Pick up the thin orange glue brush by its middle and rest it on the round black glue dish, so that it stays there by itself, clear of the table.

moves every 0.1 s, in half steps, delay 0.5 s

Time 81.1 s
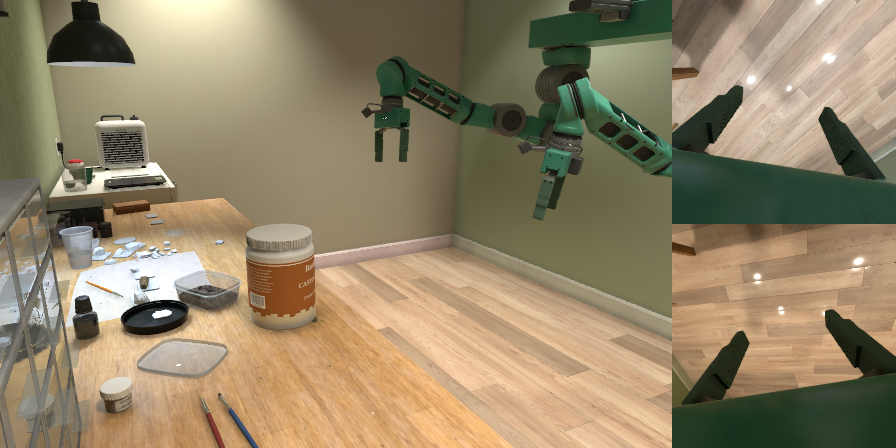C514 R538542617496599486447510584104e627514639 L617561528486598512558498581104e710539536

hold
B502499501
B506498503
B512496506
B519494509
B525493512
B532491515
B538489519
B542487521
B547486523
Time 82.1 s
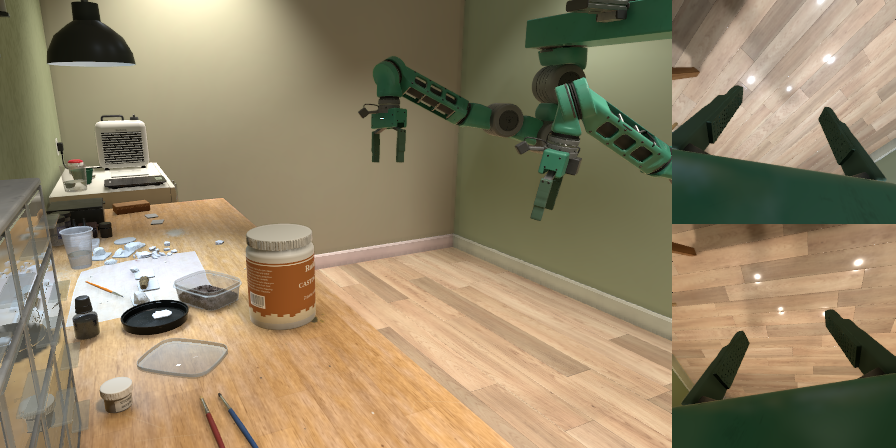C514 R534542615496599486446510584104e624514638 L614561527486598512557498582104e708539536

B552485525
B557484528
B561483530
B564482532
B567481533
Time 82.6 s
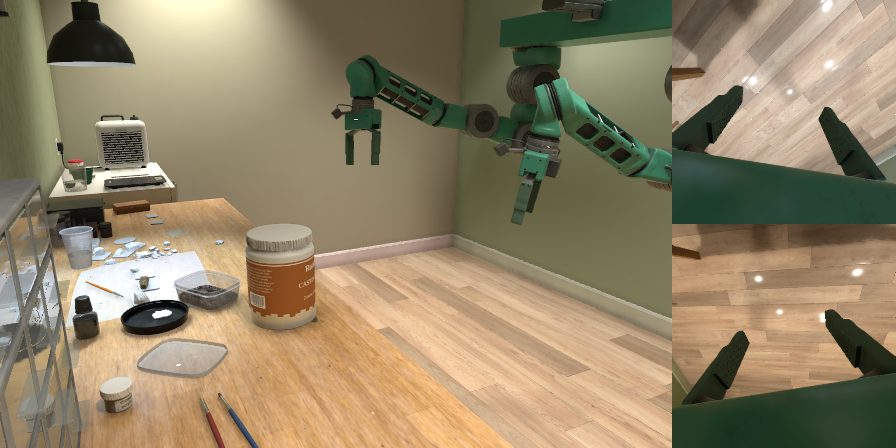C514 R511542600498599486440510579104e598514629 L597561518485598511551498586104e689539533

B570480534
B571480534
B572480535
B572480535
B573480536
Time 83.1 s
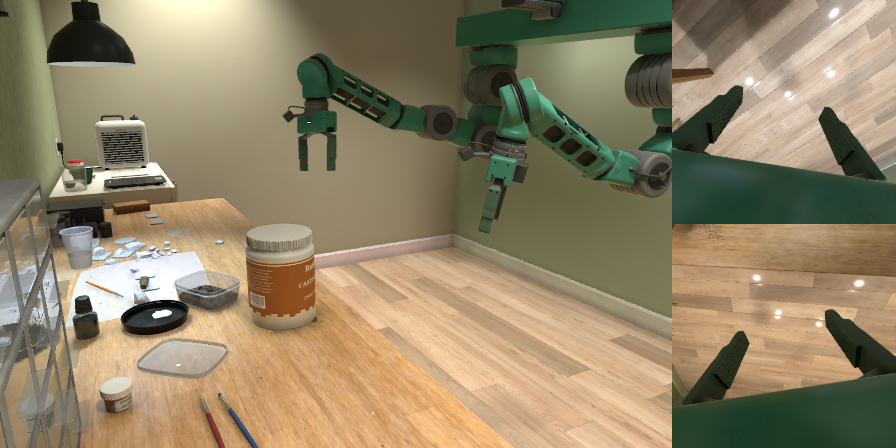C514 R478542573499599485432510572104e561514612 L573561501484598509541498591104e662539527

B572480535
B570480534
B569480534
B567481533
B564482531
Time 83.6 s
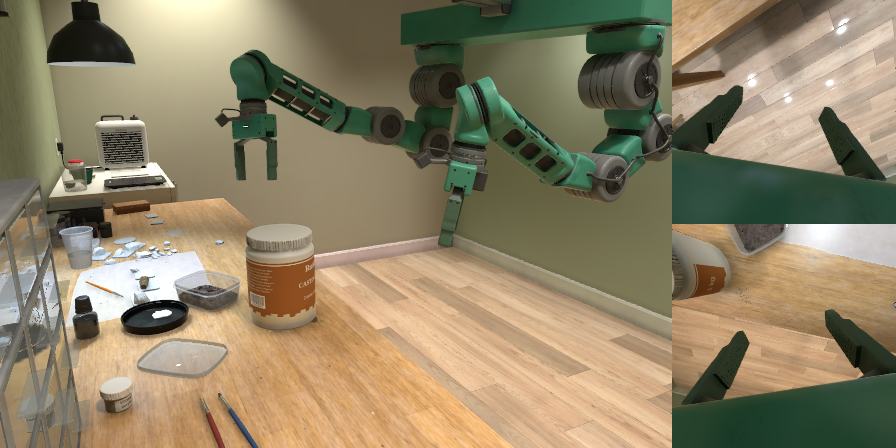C514 R446542542501599485424510564104e529514592 L549561481483598507530498595104e638539518

B561483530
B557484528
B553484526
B548486523
B543487521
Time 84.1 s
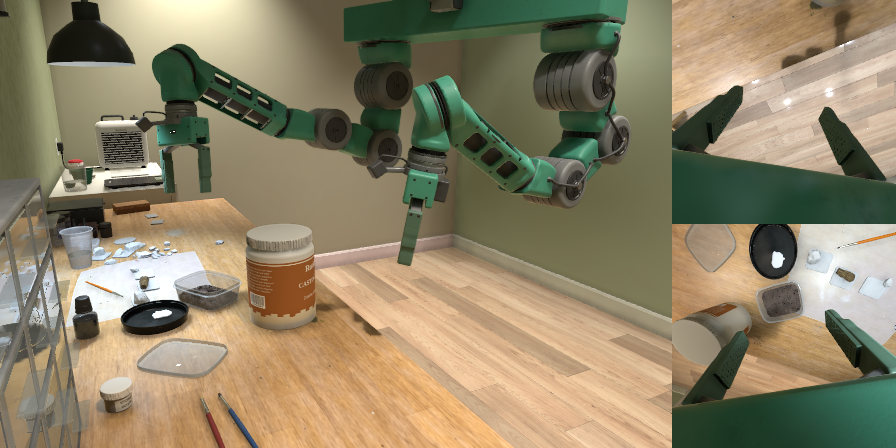C514 R414542500503599486416510553104e486514559 L524561455482598505517498599104e605539502

B538489519
B532490516
B526492512
B519494509
B513496507
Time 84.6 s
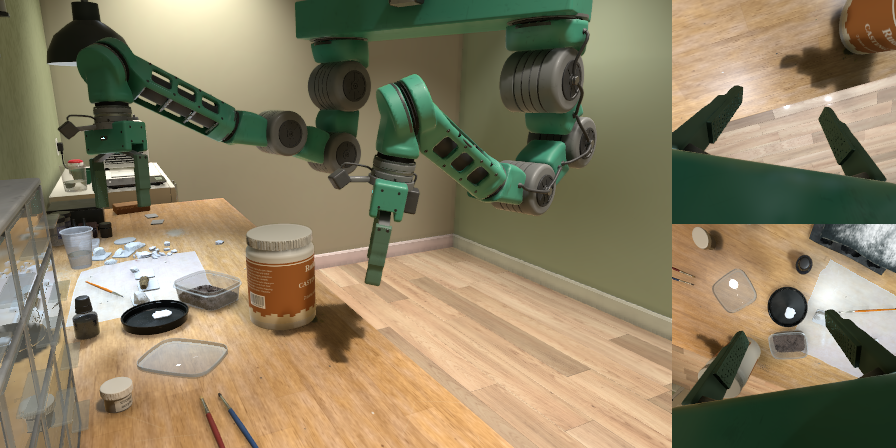C514 R397542473504599486412510546104e466514539 L511561436482598503509498600104e589539491

B506498504
hold
hold
hold
hold
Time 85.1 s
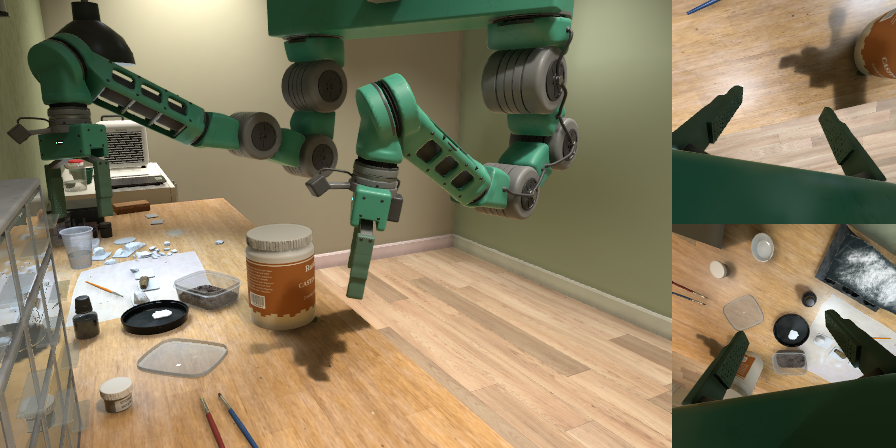C514 R389542455505599486409510541104e451514523 L504561425482598502504498600104e577539483

hold
hold
R494506513502510501460
R487512525501520503460
R480520542499530504460
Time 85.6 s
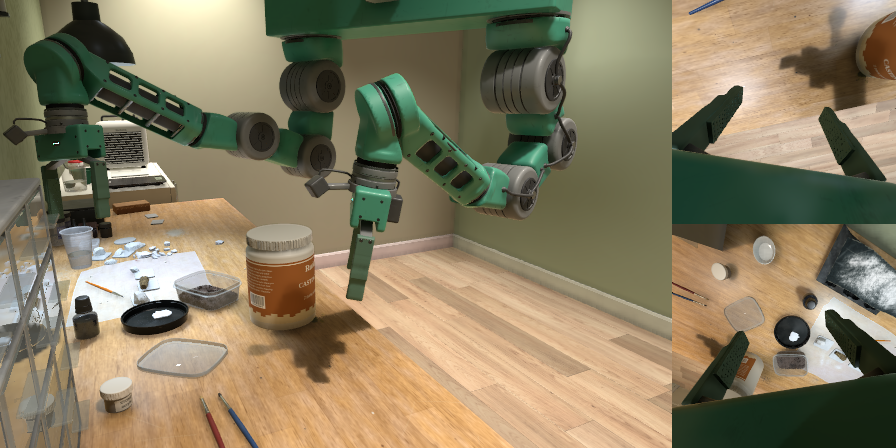C514 R389542455505599486409510541104e451514523 L504561425482598502503498600104e577539483

R478524550501536506500
R474526555501542506500
R472526554503544507460
R473526557503542507460
R473526557504540505460
R473528557502542504460
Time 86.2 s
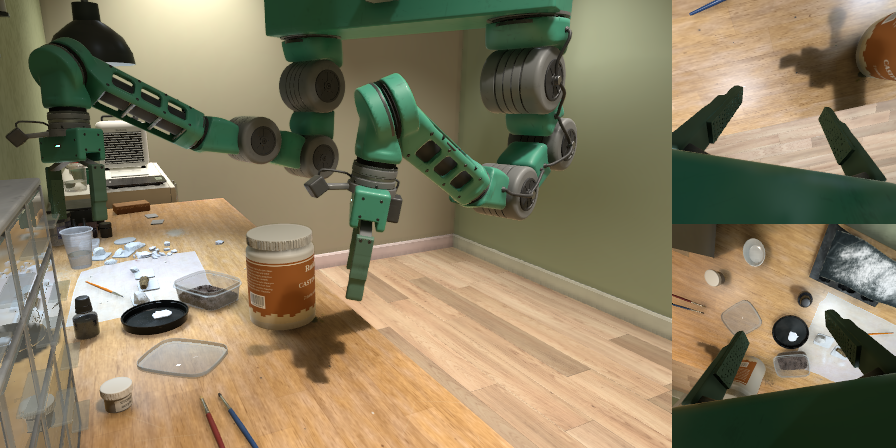C514 R386545461501599486416508554103e453519526 L504561425482598502503498600104e577539483

R474528555501542506460
R475526558501542506460
R475526558503542507500
R475526558503542507500e506534516 Le500498500
R476526556503542507500
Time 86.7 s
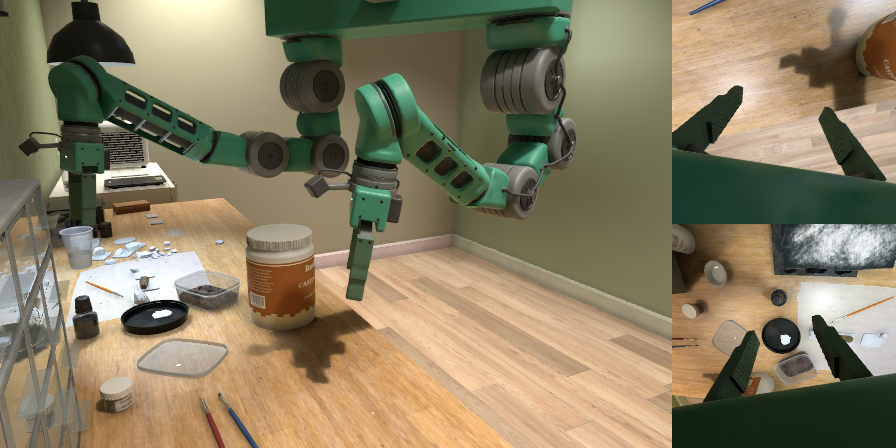C514 R379551475491599489440504580061e456527532 L504561425482598502503498600104e577539483

R475526558501542506500
R475524558501542506500
R475528558503542507500
R476530556504542505500
R476532556502542504500
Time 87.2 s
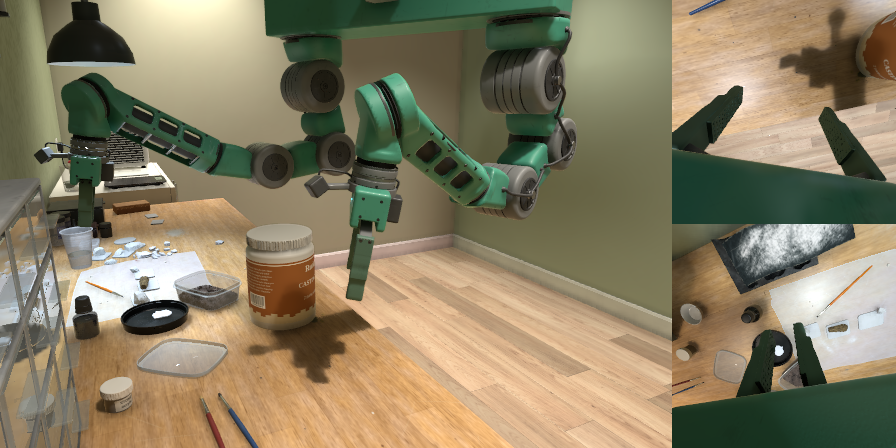C514 R373558489483598494473501596017e458535537 L504561425482598502503498600104e577539483

R477532555501542506500
R480536554503540507500
R482542551503542507500
R483544546503542507500
R483546542501542506500
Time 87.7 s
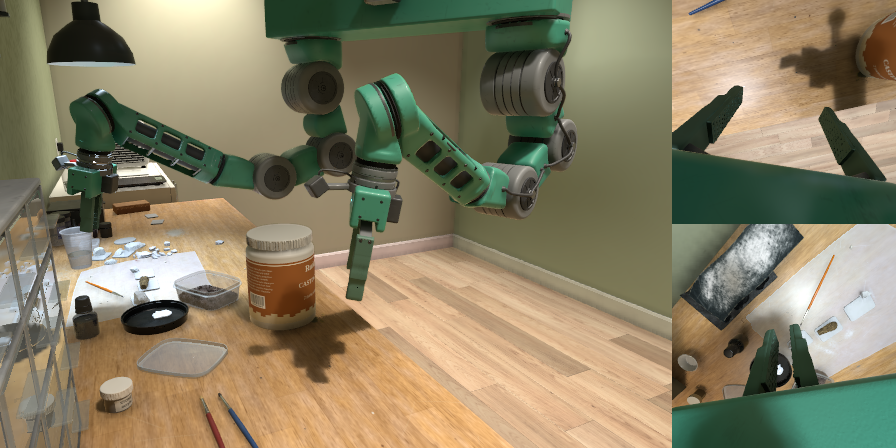C514 R367564503478598503508499600017e459540540 L504561425482598502503498600104e577539483

R485552536501540506500
R488556531501538506500
R494566520502526504500
R496570512
R499562504
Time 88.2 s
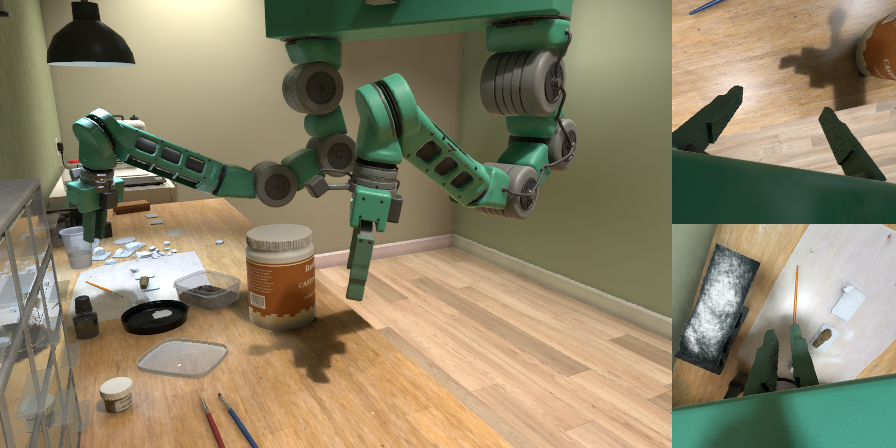C514 R362574515476596513543499590017e459545542 L504561425482598502503498600104e577539483

R499542502
R500520500
R500508500
hold
hold
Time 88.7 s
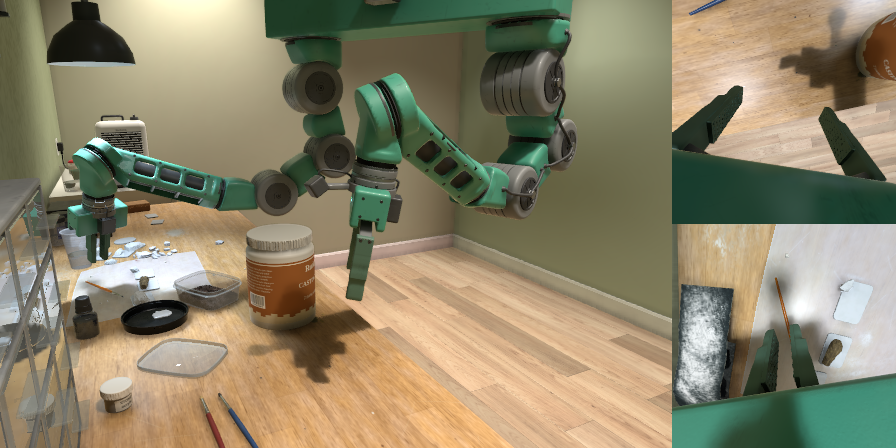C514 R360589521477595519562499579017e461551543 L504561425482598502503498600104e577539483

R501518498
R501534498500498500500
R503546499
R500538500
R500528500
R500518500
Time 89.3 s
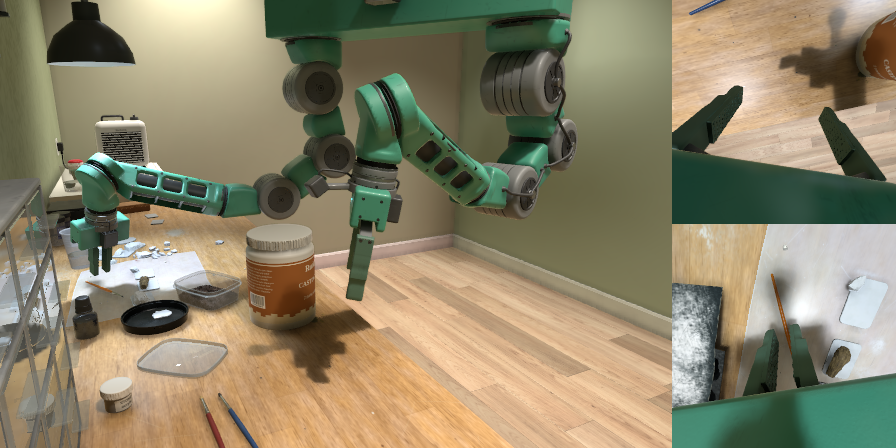C514 R360593521477595519562500579017e461552543 L504561425482598502503498600104e577539483

R500510500
R500504500
hold
hold
R500500500500500500483
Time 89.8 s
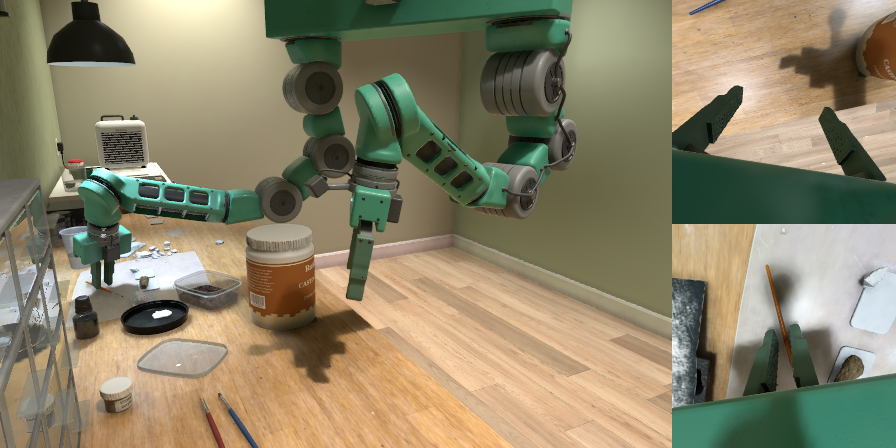C514 R360602521477595519561500579017e462554543 L504561425482598502503498600104e577539483

R500502500
hold
hold
hold
hold
hold
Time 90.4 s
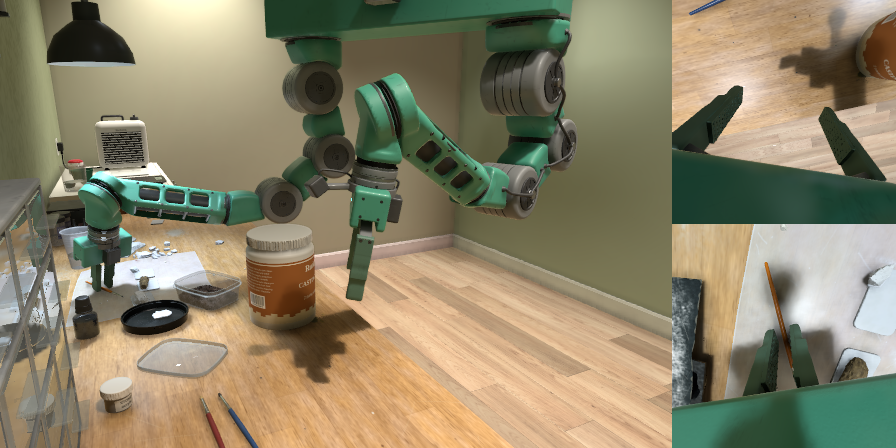C514 R360603521476595519561500579017e462554543 L504561425482598502503498600104e577539483

hold
hold
R500498500
R500486500
R501470498
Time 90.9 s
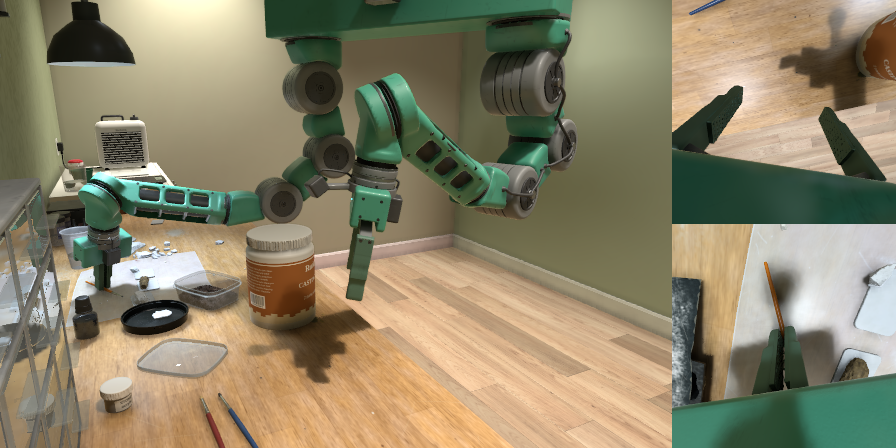C514 R360603521476595519561500579005e462554543 L504561425482598502503498600104e577539483

R506446495500496500500
R516432484500492500500
R538434463500484500500
R560452442500476500500
R577476427500472500500
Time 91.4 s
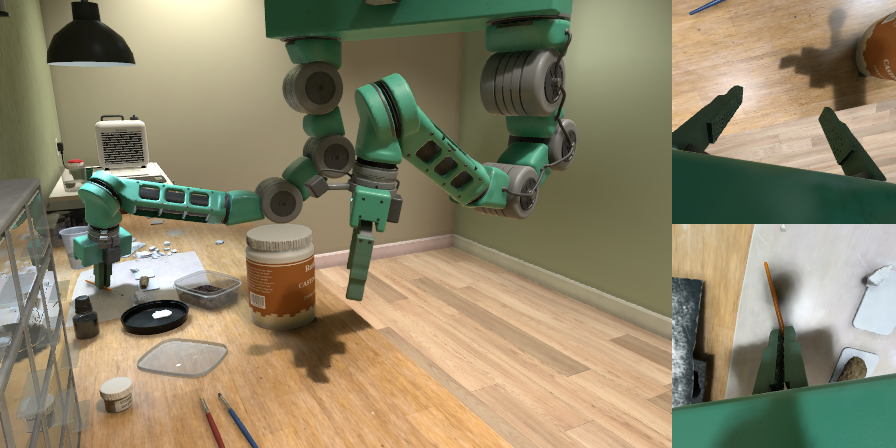C514 R360601521476595519561500579004e462554543 L504561425482598502503498600104e577539483

R582492420500472500500
R583500419500472500500
R583500419500470500500
R583502419500470500500
R583502419500472500500
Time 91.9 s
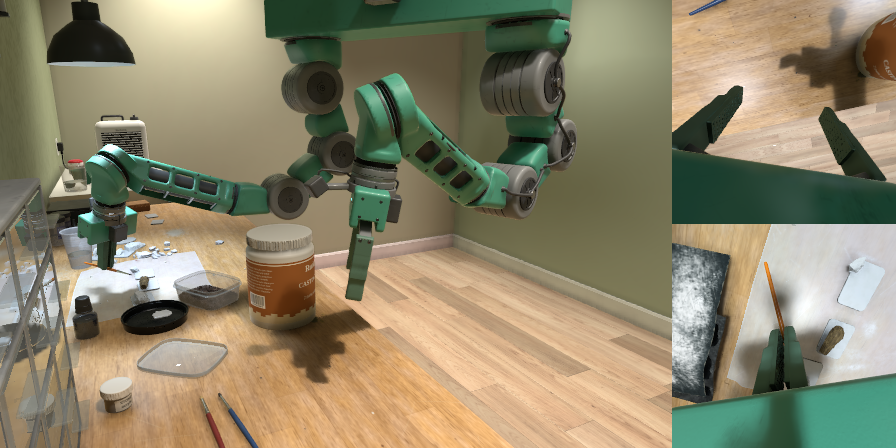C514 R371588510473595515548500588004e469552544 L504561425482598502503498600104e577539483

R578506423500474500500
R573510429500476500500
R558524445500484500500
R541534462
R520536482e507500505
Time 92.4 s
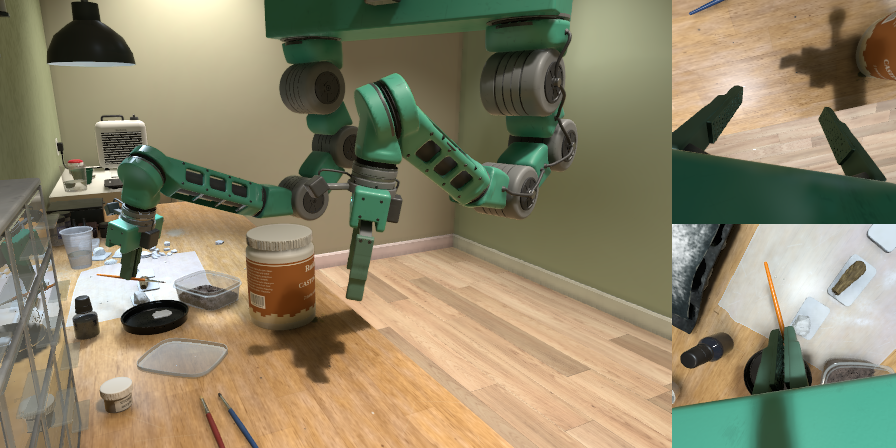C514 R391588490469595508526500597004e478554546 L504561425482598502503498600104e577539483

R507528493
R501516498
hold
hold
hold
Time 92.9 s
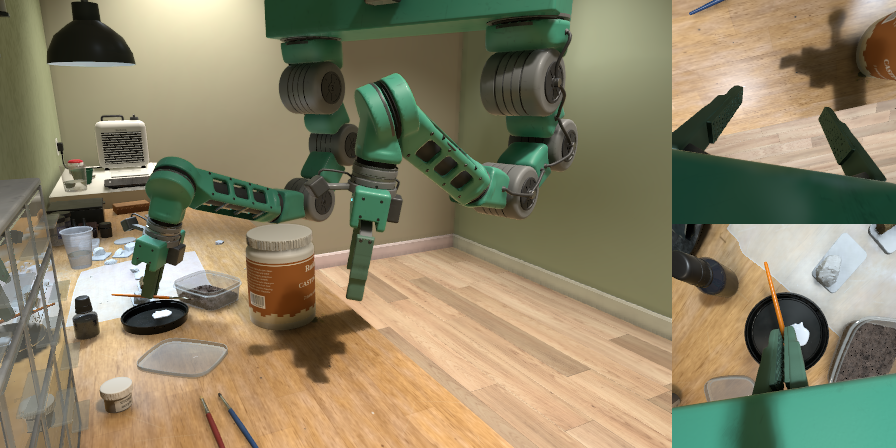C514 R404593478468595505514500599004e481555548 L504561425482598502503498600104e577538483

hold
R499510502
R499520502
R500522500
R500514500
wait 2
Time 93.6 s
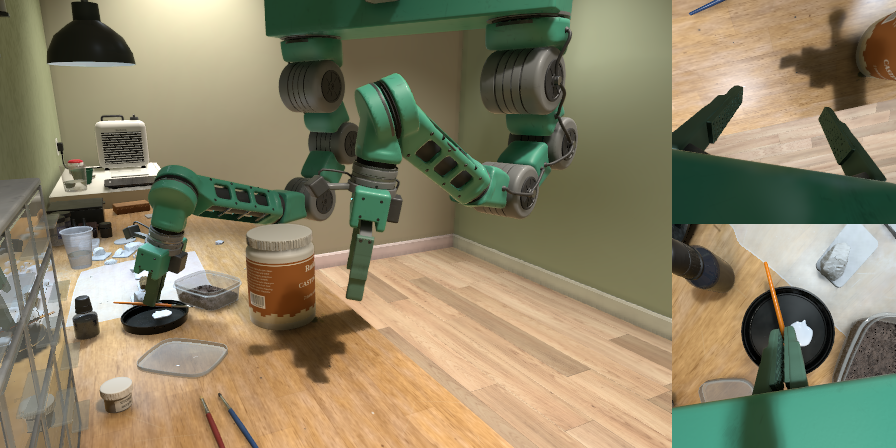C514 R404595478468595505514500599004e481555548 L504561425482598502503498600104e577538483

R500500500
hold
hold
R500500500500500500518
hold
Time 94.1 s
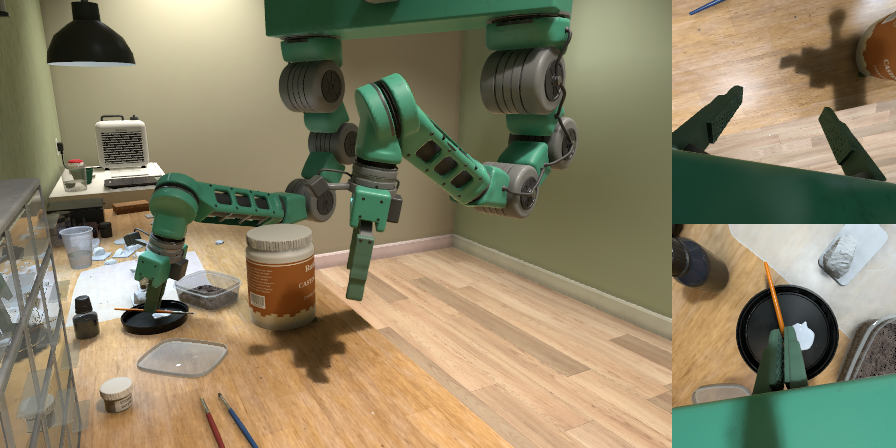C514 R404599478468595505514500599004e481556548 L504561425482598502503498600104e577538483

hold
hold
hold
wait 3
R500494500
R500484500
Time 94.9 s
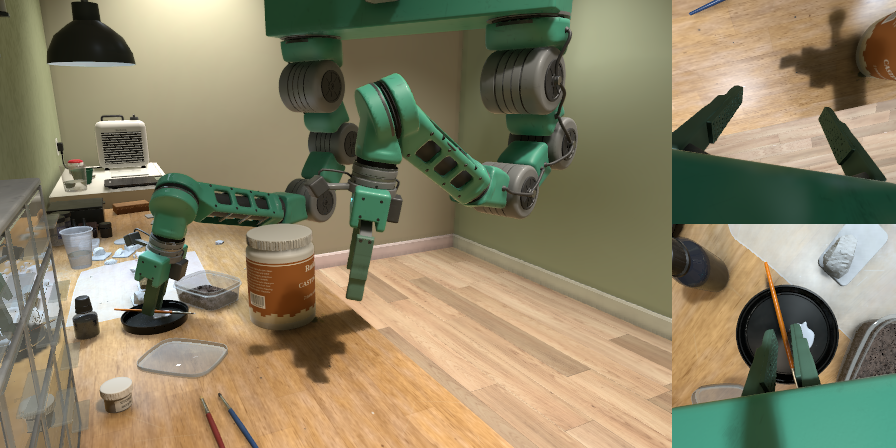C514 R404599478468595505514500599024e481556548 L504561425482598502503498600104e577538483

R501468498
R506450499
R514440497
R524434497
R528442495
R525452495
R517472497
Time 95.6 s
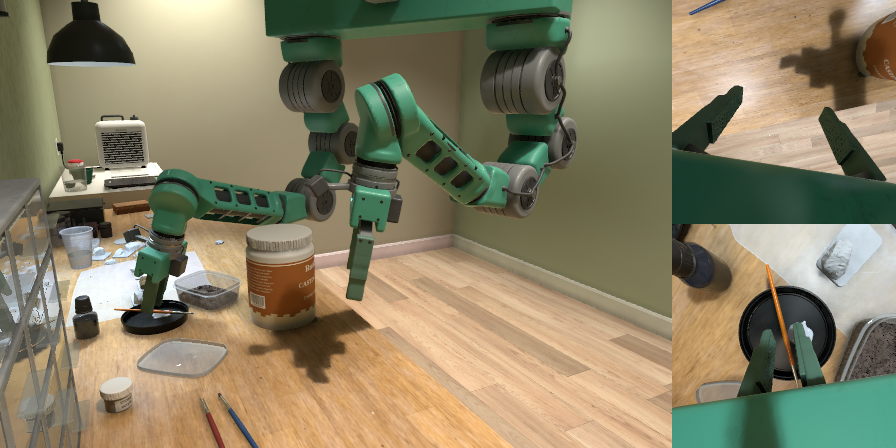C514 R404595478468595505514500599024e481555548 L504561425482598502503498600104e577538483

R508486498
hold
hold
hold
hold
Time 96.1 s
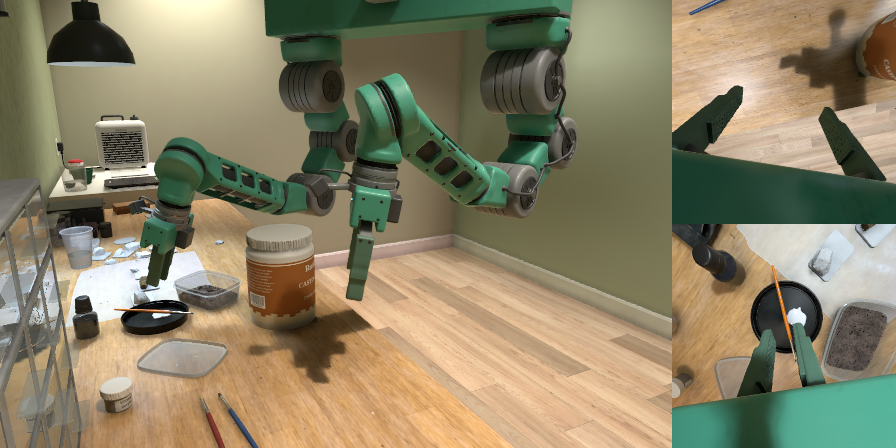C514 R409581477468595504514500599024e481551548 L504561425482598502503498600104e577538483

hold
hold
hold
hold
hold
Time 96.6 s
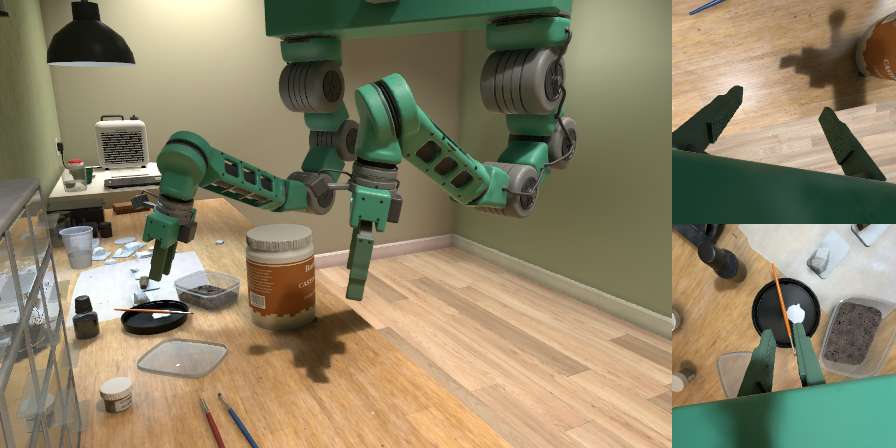C514 R410580477468595505514500599024e481551548 L504561425482598502503498600104e577538483

hold
hold
hold
hold
hold
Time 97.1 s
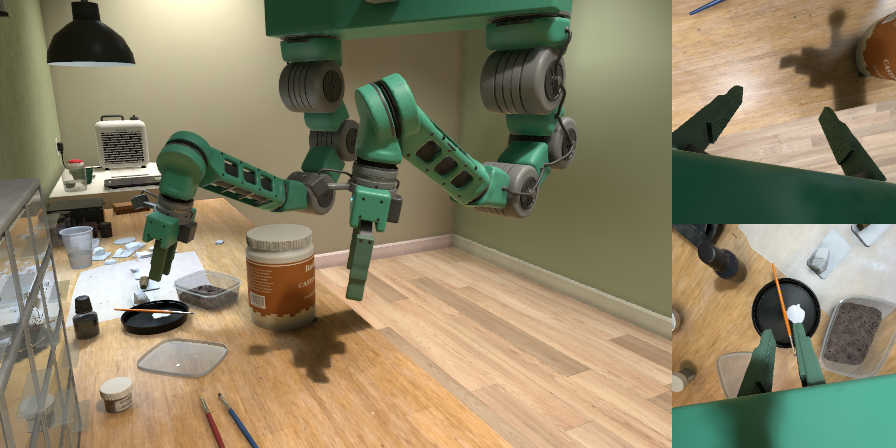C514 R410580477468595505514500599024e481551548 L504561425482598502503498600104e577538483

done
